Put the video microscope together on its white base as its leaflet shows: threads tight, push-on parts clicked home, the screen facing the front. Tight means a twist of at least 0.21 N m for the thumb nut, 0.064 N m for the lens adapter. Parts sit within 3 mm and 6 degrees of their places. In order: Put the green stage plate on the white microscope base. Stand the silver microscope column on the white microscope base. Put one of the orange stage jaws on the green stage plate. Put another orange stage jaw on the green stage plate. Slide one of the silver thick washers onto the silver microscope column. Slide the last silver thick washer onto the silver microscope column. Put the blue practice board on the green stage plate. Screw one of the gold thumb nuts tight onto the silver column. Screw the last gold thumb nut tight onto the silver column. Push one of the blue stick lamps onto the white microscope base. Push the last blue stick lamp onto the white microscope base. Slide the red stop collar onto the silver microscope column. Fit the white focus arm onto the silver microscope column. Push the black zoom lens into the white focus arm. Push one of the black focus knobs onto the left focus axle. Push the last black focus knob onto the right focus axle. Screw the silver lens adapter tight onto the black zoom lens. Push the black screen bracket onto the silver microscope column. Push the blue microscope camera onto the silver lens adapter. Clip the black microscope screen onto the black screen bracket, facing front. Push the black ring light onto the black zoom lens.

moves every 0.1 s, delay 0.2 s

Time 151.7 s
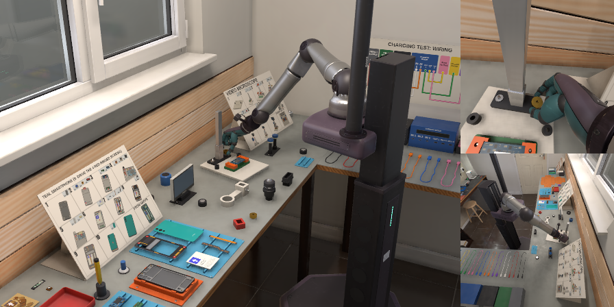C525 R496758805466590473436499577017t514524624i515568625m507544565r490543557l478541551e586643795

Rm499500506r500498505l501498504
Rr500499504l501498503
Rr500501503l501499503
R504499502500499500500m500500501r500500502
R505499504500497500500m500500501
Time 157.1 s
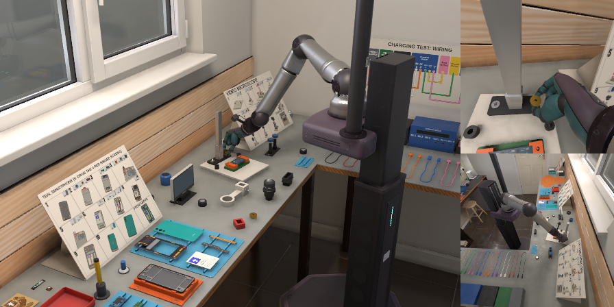C525 R497758806459590483459499591009t509531623i515565625m506545563r490543556l478542551e573636789

R502500499500510499500t513529488
hold
hold
Rt514529489i505472488
hold
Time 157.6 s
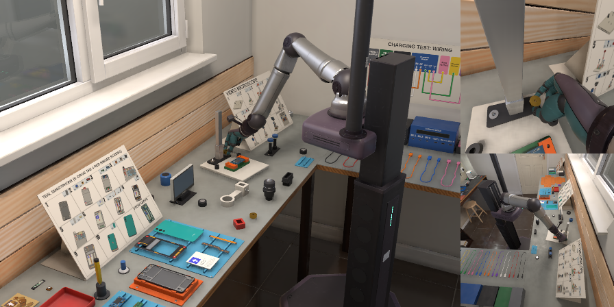C525 R497758806458590490475499597009t508531623i515565625m506545563r490543555l478542551e567634786

Rt514528489i504473488
R500499500t506514496i500485495
R499498500501501501500t498499500i497499500
Rt498497500i497502500
R500498500t500496500i498504500
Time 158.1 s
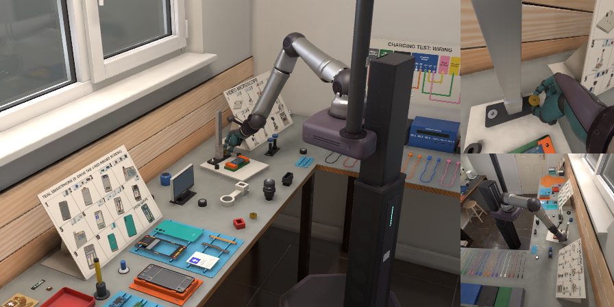C525 R497758806458590490476499597010t509530623i518565626m506545563r490543555l478542551e567634786

R501498499t503487500i499512499m500499503r500498502l500499502
R501497499t505482501i498516500m500499507r500499504l500499503
R501494499t505487501i499510500m500499507r500498507l501498506
R501489499t503495500m500500506l501499504
R505483489501500499500t502500500m500500504r500500504l500500503
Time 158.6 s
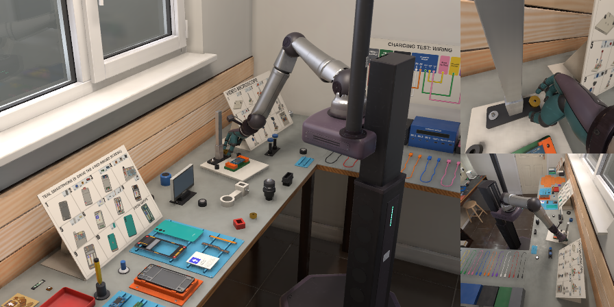C525 R497757806457590491477498597035t513513624i515581625m506543569r490541560l478540554e567634786

R511477474502501498500m500500503r500500502l500500502
R515478457504499495500r500500502
R515485445504495491500
R514493438505491487500r500500502l501500501
R511498435505489484500
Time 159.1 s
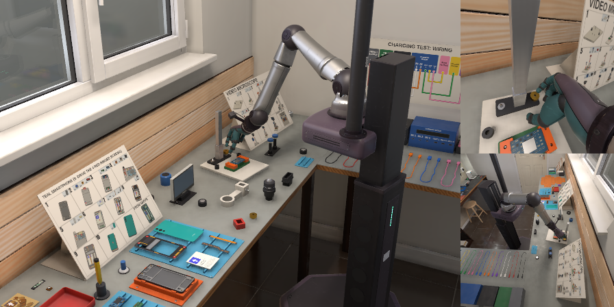C525 R501750794462592494475496597035t515513624i515581625m506543574r490541565l478540558e564624781

R510500434505488483500r500499501
R510500434506487483500l500499501
R510500433506486483500e463490456
R510501433507486483500e464493454
R510501433508487483500
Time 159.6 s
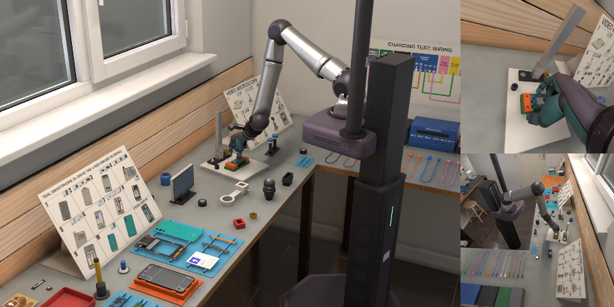C525 R506750766485599497457496590035t515513624i515581625m506543574r490540566l478539560e548617764

R511502433508487484500
R511501432509487484500
R511502432509487484500
R511502432510487485500
R511503432511487485500
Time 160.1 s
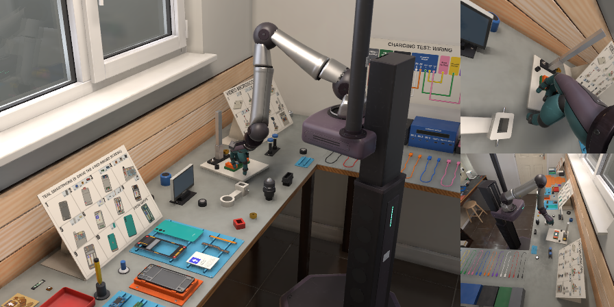C525 R511751738508599509440498580035t515513624i515581625m506543574r490540566l478539560e534617741

R511503432511487486500e479518444
R511504432512487487500
R511505432512487487500
R511507432513487488500
R511507432514487488500
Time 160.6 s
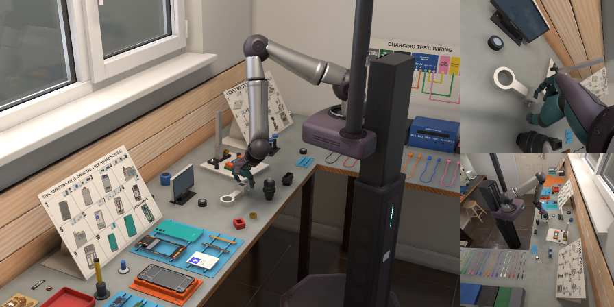C525 R516752710524593529425499567035t515513624i515581625m506543574r490540566l478539560e525624716

R511508432514488489500
R510509437513489490500
R509509445512490492500
R508509459509492494500
R505510475505495497500
